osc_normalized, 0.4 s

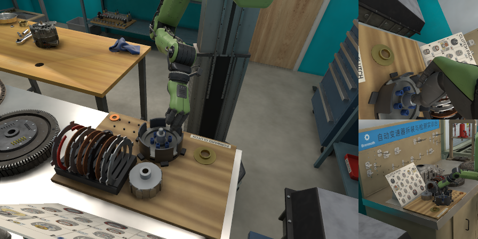R 367 -273 116, 7 -36 -93, 98 20 0, 9, tips 15 30 125, 15 64 125, 6 44 74, -10 40 66. Base. Camera 902 -330 617, -74 11 -66, 9 99 7

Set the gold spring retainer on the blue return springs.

[0.000, 0.001, 0.007, 0.000, 0.000, 0.000, 0.59, -0.001, -0.064, 0.006, -0.003, 0.086, 0.012, -0.006, 0.006, 0.069, 0.000, 0.000, 0.000, 0.000, 0.000, 0.000]
